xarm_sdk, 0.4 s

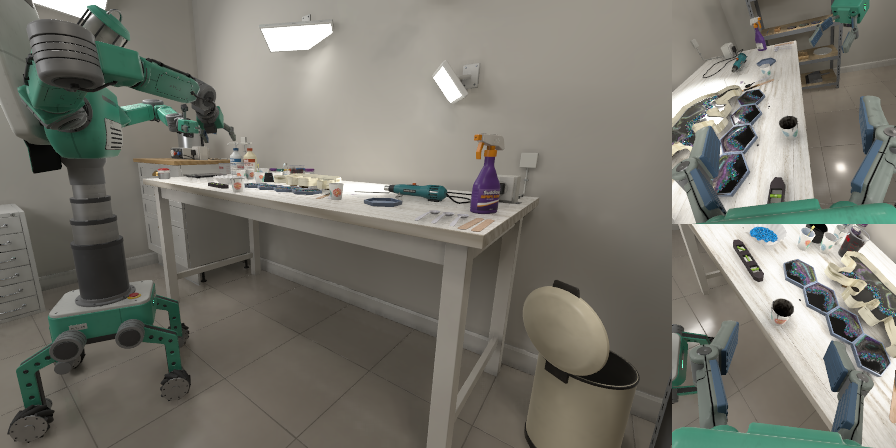R 453 -220 1013, 31 78 -55, 95 -32 9, 81. L 412 94 1053, 48 -86 -19, -87 -49 2, 116. Base. Camera 336 -1442 974, 41 88 -23, 91 -42 1
right.set_servo_cartesian([452.7, -219.9, 1013.0, 171.1, -56.2, 79.0])
right.set_gripper_position(591)
left.set_servo_cartesian([411.8, 93.9, 1053.0, 174.9, -78.9, -55.5])
left.set_gripper_position(850)
base.move(0.0, 0.0, 0.0)

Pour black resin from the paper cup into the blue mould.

right.set_servo_cartesian([489.3, -149.7, 963.8, 176.9, -52.0, 76.5])
left.set_servo_cartesian([412.5, 94.1, 1053.4, 174.8, -79.0, -55.5])
